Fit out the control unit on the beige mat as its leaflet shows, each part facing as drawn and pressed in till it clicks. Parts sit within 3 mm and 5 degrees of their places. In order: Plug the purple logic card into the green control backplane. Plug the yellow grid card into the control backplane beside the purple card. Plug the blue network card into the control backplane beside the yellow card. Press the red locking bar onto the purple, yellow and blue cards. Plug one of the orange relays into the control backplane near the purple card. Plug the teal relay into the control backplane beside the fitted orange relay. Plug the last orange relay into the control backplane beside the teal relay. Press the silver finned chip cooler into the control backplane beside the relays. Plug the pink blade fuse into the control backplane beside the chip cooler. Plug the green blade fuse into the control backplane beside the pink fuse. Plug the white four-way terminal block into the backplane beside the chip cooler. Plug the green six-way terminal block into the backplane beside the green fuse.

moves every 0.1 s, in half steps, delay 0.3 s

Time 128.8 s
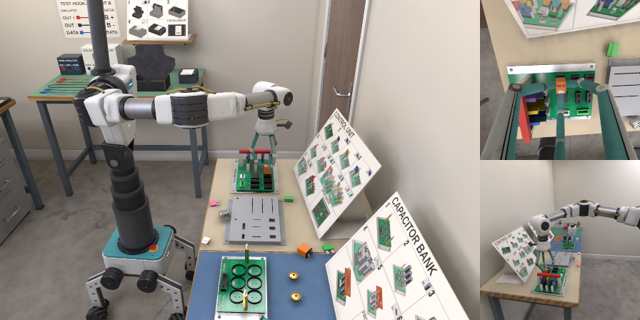C531 R525690549503600495443498418018t500486698i515509699m489508697e465602486

R499538498t500534484i457475476m539476478
hold
R500532500
hold
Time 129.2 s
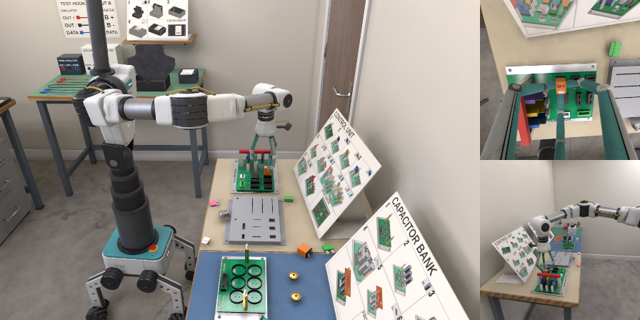C531 R525692549504600495443498418017t500487697i515509698m489508697e466604487

hold
R499522498t500524491i465478483m530479485
R499514498t500516495i477485491m520486492
R500508497t500505498i492495498m507495498
R499504498t500500499i500500501m500500501
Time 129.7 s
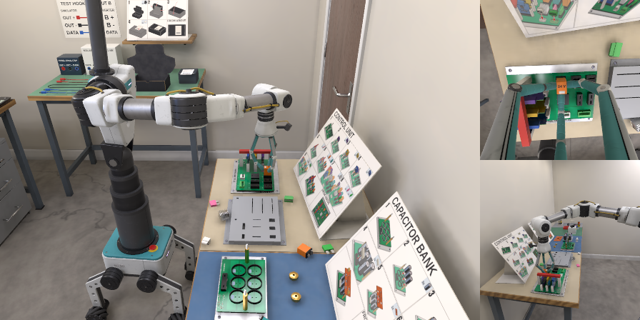C531 R525692550504600495443498418017t500488696i515511698m489509697e466604487

R499500498t500499500i501500500m500501500
R499496498t500499500i501500500m499500500
Rt500499500i501500499m500500499
hold
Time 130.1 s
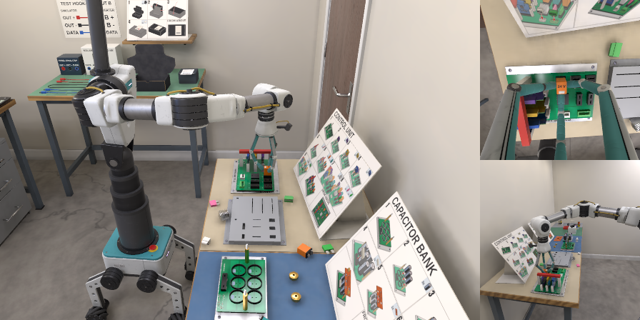C531 R525692550503600495443498418020t500486696i516512699m488510697e466604487

Ri501500500
hold
hold
R498470501i499500500
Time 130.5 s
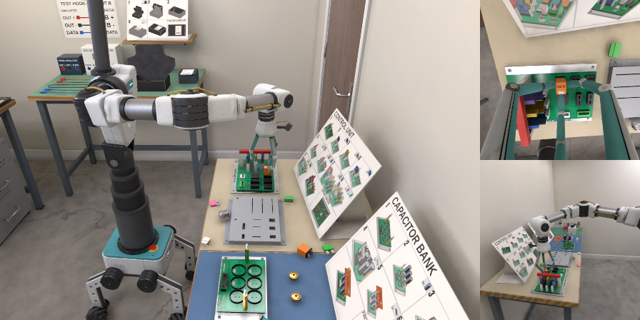C531 R525692549503600495444498418024t500484697i517512698m486511697e465604486

R497444497e492468496
R494418474499496496500t500502499e479458474
R487414446499490493500t500497500i503501500m497502500e465458451
R485424412500486490500t500490502i507502501m491503502e448468423
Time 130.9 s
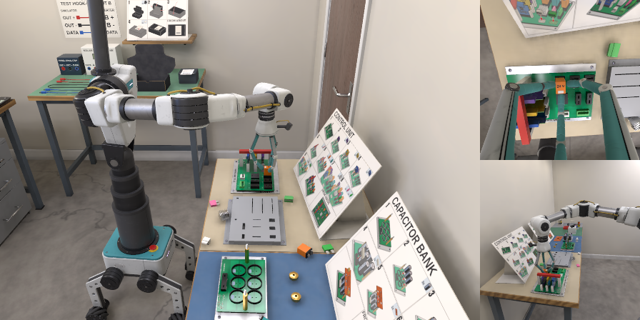C531 R526688549503600495443498418024t500484697i517513699m486511697e465601486

R483436387500484490500t500490503m491503502
R481452371497486490500t500493502m493502502
R480466364498488491500t500497501i502500500
R482472363497488493500t500498500
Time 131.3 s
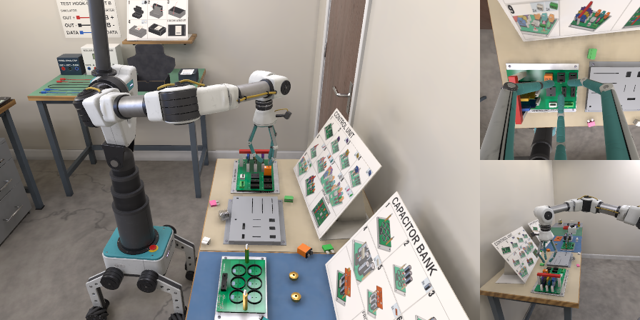C531 R524675536509600495449501414038t500475698i523514699m479514699e456594475

R482476363498490494500m499500500
R482480363497490493500t500499500e414508423
R482484363497490493500
R481486361498490494500
